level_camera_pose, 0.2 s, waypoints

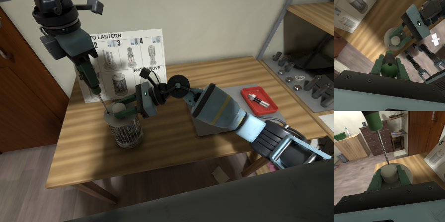R -158 393 314, -94 31 -17, -18 1 98, 40. L -196 250 304, 0 100 2, 71 1 -71, 32. Base. Head -12 52. Camera 1339, 0 79 61, 100 0 0
R461598328406531483482501598040 L451563326500600502571501429032 B500500500 E500500

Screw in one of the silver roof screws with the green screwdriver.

R461598329406531483482500598001 L451563326501600500489500401000 E503500
